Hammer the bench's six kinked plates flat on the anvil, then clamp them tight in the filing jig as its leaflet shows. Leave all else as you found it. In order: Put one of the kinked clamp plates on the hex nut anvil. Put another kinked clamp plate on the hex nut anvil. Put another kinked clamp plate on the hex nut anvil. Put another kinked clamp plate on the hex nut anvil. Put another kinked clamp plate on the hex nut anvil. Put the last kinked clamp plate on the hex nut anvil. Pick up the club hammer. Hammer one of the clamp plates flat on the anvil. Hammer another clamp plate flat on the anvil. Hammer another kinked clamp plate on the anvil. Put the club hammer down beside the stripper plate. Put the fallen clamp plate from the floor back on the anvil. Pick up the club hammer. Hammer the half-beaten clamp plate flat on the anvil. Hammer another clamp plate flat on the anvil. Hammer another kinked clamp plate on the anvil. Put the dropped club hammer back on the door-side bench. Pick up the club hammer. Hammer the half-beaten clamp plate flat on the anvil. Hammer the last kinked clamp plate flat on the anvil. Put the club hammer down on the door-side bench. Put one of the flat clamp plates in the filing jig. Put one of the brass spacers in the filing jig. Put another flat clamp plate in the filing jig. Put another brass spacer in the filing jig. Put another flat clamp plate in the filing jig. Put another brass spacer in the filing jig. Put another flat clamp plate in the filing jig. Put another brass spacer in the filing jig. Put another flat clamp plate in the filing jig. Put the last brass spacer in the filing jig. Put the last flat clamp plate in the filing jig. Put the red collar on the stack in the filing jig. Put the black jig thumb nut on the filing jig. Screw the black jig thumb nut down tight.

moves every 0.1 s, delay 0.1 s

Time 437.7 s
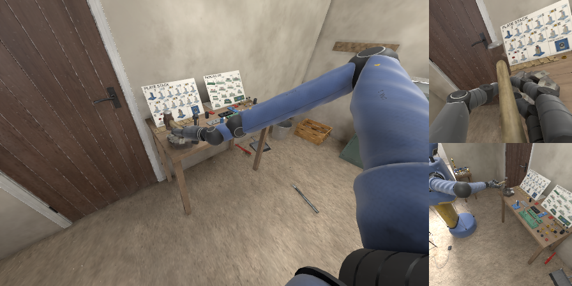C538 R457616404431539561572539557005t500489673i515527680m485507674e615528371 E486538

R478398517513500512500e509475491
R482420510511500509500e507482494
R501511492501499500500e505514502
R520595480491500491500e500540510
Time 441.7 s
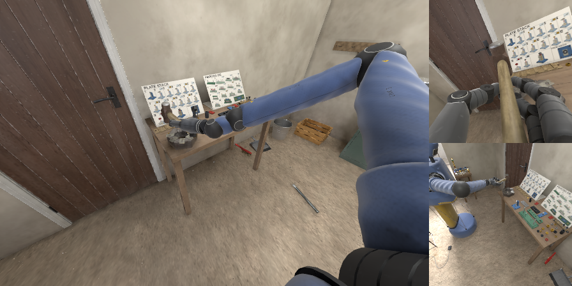C538 R451592409427527562567542561004t500491673i515529680m485507674e617519367 E486538

Re505512502
Re505512502
Re505513501
Re506513501
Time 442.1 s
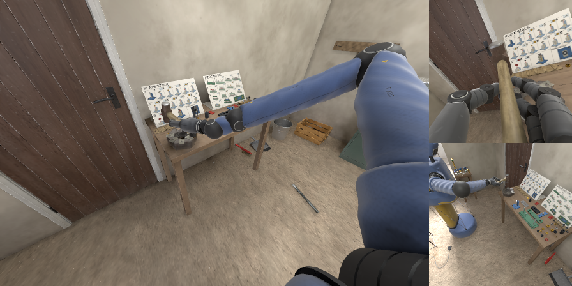C538 R451592409427527563567542561004t500491673i515529680m485506674e617519367 E486538

Re506513501
R498494498e505512502
Re505512502
R501496506e508513500
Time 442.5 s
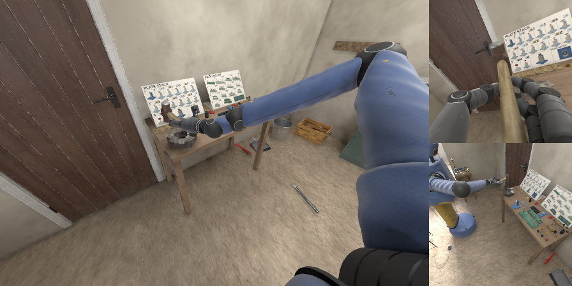C538 R451591409427526562567542561004t500491673i515529680m485506674e617519367 E486538

R507499521503501502500e512514498
R513500537503503501500e515513497
R517500548502504500500e513511497
R519501553502504500500e510510498
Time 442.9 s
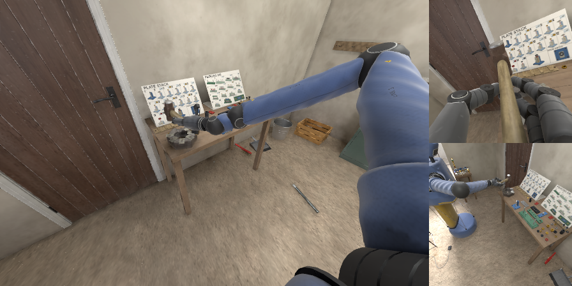C538 R456593423429529564570541559004t500491673i515529680m485506674e620519366 E486538

R520501555502505500500e507509499
R521502555503505499500e502509501
R520501555503505499500e501508502
R520502555502505499500e497509504
